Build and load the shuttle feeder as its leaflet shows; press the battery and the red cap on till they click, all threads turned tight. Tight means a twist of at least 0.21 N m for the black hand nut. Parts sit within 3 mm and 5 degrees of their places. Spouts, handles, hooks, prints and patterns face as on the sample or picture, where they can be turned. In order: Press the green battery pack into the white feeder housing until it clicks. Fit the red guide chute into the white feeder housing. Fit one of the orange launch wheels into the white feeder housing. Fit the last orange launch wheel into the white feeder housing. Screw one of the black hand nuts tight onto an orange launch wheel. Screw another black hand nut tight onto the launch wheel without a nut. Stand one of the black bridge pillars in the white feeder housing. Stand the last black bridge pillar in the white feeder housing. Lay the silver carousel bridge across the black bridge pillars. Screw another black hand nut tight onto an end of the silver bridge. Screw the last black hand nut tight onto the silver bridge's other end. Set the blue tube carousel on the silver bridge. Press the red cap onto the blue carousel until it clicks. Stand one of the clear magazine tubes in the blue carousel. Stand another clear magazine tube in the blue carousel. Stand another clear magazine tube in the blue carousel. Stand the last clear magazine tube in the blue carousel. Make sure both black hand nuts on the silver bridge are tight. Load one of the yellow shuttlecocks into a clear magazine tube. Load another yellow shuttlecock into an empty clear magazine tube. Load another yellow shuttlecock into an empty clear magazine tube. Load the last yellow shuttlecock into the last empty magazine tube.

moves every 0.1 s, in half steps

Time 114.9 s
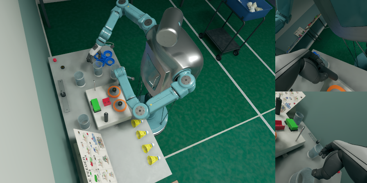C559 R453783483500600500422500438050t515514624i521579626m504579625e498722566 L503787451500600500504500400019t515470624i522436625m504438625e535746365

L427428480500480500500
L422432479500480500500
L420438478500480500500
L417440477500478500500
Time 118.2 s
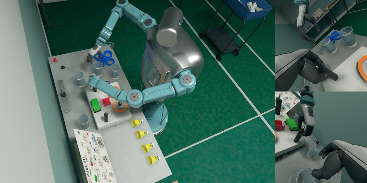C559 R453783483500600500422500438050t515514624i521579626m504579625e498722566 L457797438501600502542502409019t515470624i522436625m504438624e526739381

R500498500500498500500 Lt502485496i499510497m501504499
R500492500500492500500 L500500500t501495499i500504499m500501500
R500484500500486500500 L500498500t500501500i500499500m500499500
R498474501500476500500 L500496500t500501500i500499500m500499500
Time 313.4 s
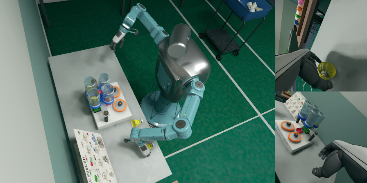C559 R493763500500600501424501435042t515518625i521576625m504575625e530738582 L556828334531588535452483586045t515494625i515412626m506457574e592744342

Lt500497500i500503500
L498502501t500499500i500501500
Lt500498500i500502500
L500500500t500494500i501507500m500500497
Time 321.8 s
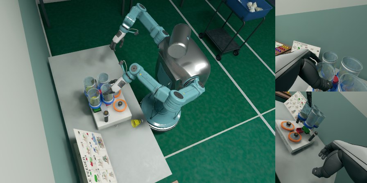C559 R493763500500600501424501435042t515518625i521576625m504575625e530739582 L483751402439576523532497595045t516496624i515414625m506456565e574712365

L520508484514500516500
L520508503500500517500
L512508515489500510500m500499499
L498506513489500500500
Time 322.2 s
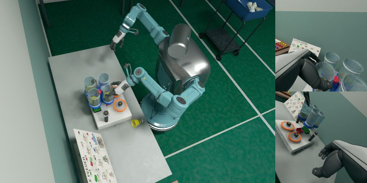C559 R493763500500600501424501435042t515518625i521576625m504575625e530739582 L487752401432569525532497595046t516496624i515414625m506456564e577714361

L491506505495500491500
Le495492510
L496506501
hold
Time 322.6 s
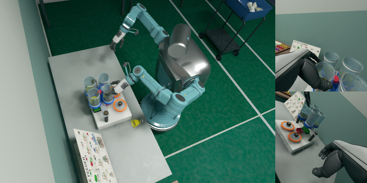C559 R493763500500600501424501435042t515518625i521576625m504575625e529739582 L486752402434572523532500595046t516496624i515414625m506455563e576712363

hold
L498504501t499493500i500507500
L498502501t500499500i500501500
L498500501t500501500i500499500
L500496500t500501500i500498500
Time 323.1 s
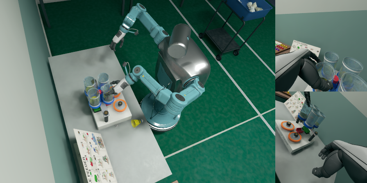C559 R493763500500600501424501435042t515518625i521576625m504575625e529739582 L486752402434572523532500595048t516497624i515413625m506455563e576712363

L500480500t500502500i500498500
L501460497499498498500t500503500i500498500
L511450494499496492500t500506500i500493500m500501503
L524456489499494485500t499498500i500499500m500500506
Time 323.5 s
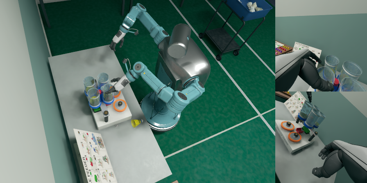C559 R493763500500600501424501435042t515518625i521576625m504575625e529739582 L488744401437575521530499595055t516502624i515408625m506456565e577709364

L543486478498490477500m500500506e523476498
L561520469498488471500m500500506e524486489
L567544467501488468500m500500505e523498481
L565554468503486467500t500499500m500500504
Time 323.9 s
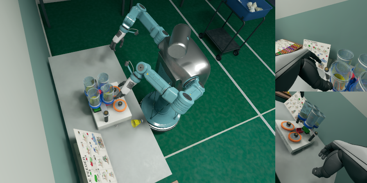C559 R493763500500600501424501435042t515518625i521576625m504575625e529739582 L501749395452586517521493597049t515497624i515410625m506456572e582706362

L563562467502486465500m500500503
L561566468502486465500
L557568469505486466500
L556570472505486466500
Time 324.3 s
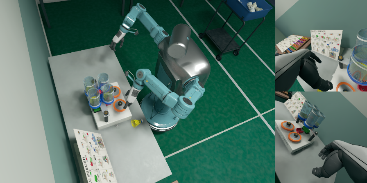C559 R493763500500600501424501435042t515518625i521576625m504575625e529739582 L515764388473595515508486599049t515497624i515410625m506456574e583710358

L554574472507486468500
L552574473509488467500e504526482
L549576472509488467500
L547578472510486469500
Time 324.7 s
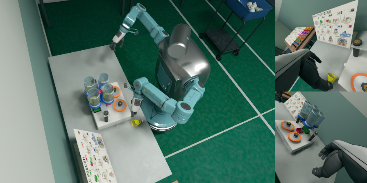C559 R493763500500600501424501435042t515518625i521576625m504575625e529739582 L525778383493598520497480598049t515497624i515410625m506456574e584716354

L546582473512486468500
L542584476513486470500
L539584478513486470500
L535588479515486471500e494546489
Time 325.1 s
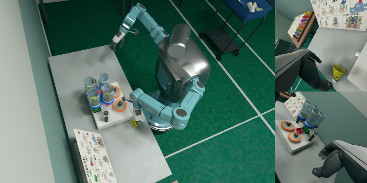C559 R493763500500600501424501435042t515518625i521576625m504575625e529739582 L537799378515594531479473594049t515497624i515410625m506456574e584727350

L526590482516488473500e486548497
L517588489517488475500e481552500
L507570495512490479500
L498548501508494487500
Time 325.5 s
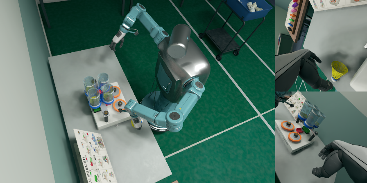C559 R493763500500600501424501435042t515518625i521576625m504575625e529739582 L540814376527587541467468589049t515497624i515410625m506456574e580737350

L496524501504496494500
hold
hold
hold
L494510502
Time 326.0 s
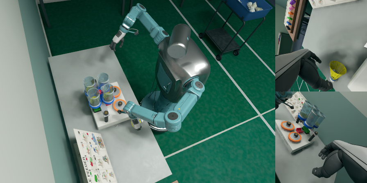C559 R493763500500600501424501435042t515518625i521576625m504575625e529739582 L540817376528585543465467588049t515497624i515410625m506456574e579739350

L491522505
L487530507502498499500
L487534507
L486534507
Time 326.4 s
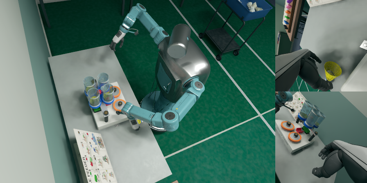C559 R493763500500600501424501435042t515518625i521576625m504575625e529739582 L538823378528585544464467587049t515497624i515410625m506456574e576743352

L486534507t500497500i500503500
L489528506t500498500i500502500
L493520505t500494500i500506500m500500498
L497512503t500499500i500501500m499500500
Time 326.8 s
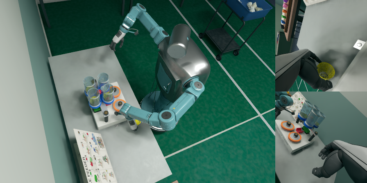C559 R493763500500600501424501435042t515518625i521576625m504575625e529739582 L535829379528585544464467587044t515494624i515413625m506456574e573747355

Lt500496500i500505500m500500499
Lt500499500i500501500m500500501
Lt500498500i500503500
Lt500496500i500505500
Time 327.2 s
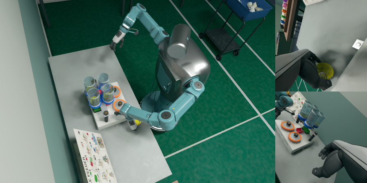C559 R493763500500600501424501435042t515518625i521576625m504575625e529739582 L535829379528585544464467587040t515491624i515417625m506456574e573748355

Lt500496500
Lt500501500i500501500
Lt501497500i501503500
Lt501492500i501507500m500500497
hold
Lt500491499i500508499m500500497
